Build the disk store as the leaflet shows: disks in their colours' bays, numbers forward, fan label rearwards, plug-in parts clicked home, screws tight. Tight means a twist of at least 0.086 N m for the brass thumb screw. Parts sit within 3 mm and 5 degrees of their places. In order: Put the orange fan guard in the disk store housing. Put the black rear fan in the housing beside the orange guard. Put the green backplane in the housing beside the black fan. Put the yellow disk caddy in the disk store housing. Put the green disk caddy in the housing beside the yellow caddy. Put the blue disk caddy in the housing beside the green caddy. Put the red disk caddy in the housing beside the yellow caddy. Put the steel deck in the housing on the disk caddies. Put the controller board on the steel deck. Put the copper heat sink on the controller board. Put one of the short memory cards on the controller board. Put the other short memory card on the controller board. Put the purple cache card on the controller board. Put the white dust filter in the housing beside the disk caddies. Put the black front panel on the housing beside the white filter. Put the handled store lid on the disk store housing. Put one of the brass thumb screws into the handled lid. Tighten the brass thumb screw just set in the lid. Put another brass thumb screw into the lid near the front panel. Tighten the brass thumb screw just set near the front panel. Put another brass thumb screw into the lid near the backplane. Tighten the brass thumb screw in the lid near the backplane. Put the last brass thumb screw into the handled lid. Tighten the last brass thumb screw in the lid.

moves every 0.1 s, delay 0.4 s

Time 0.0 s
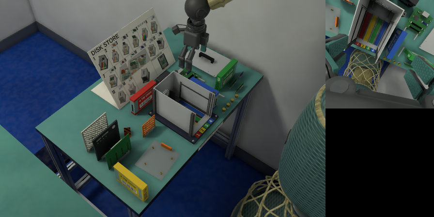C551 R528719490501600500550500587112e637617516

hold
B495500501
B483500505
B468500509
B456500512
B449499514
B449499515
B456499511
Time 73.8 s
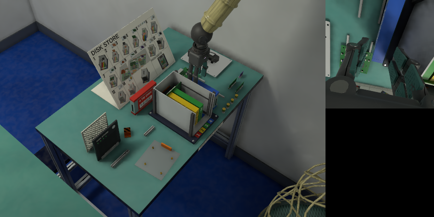C551 R537764514500600500436500423050e603605513

R500519499
R500520499
R500520499
R500519499
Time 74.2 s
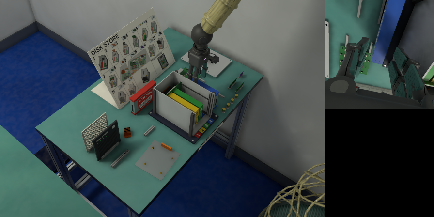C551 R537766514500600500436500423050e602606513

R500516499
R500512499
R500506499
hold
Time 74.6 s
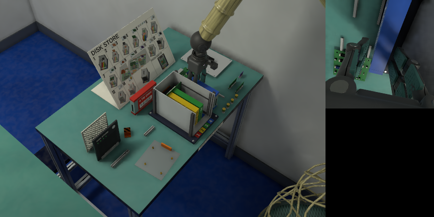C551 R537775513501600500436500423050e596611513

hold
R500499499500500500460
R500500500500500500460
R500500500500500500460
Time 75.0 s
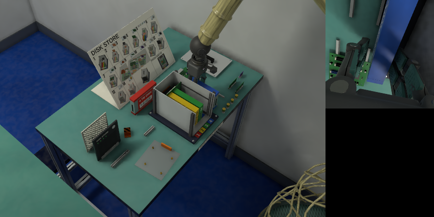C551 R537780513500600500436500423050e593615513

R500499500500500500466
R500499499
hold
hold
hold
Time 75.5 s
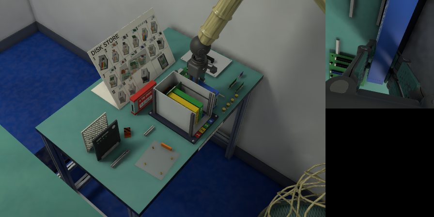C551 R537780513500600500436500423026e593615513

R500489499e504491496
R499476499e511483496
R500460498e522475499
R502448498500502499500e530470499
R503443497500504499500
R502443496500505500500
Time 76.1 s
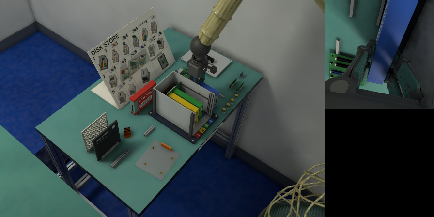C551 R537780513500600500436500423026e593614512

R502443495500506500500
R504445493499508499500
R506454489499516499500
R508465484499524499500
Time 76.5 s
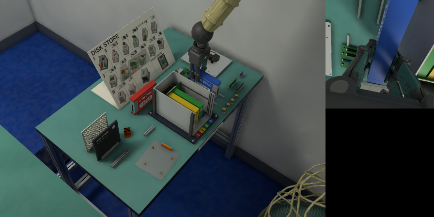C551 R538759513500600500434500425026e605601511

R509476481500527499500e506477465
R510484481500528500500e501481464
R511491481499528500500e498485466
R511494482499528499500e497489468
